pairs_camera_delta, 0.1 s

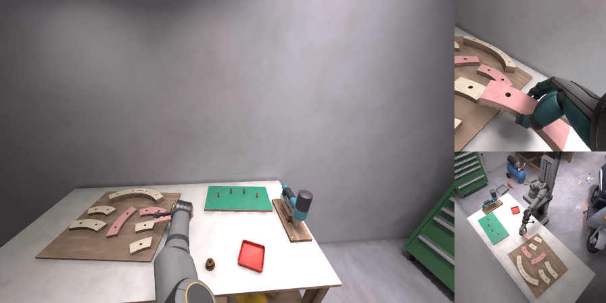R -247 297 699, -38 80 46, -7 -52 85, 37, tips 13 16 104, 18 66 105, 3 66 105. Base. Camera 670, 0 -90 -44

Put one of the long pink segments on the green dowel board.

position x=+25 y=-16 z=+8 rotation rx=+0.0 ry=+1.9 rz=+0.8 grip=-15 thumb thumb_x=+3 thumb_y=+30 thumb_z=-10 index index_x=-2 index_y=-20 index_z=-5 middle middle_x=+0 middle_y=-10 middle_z=-2
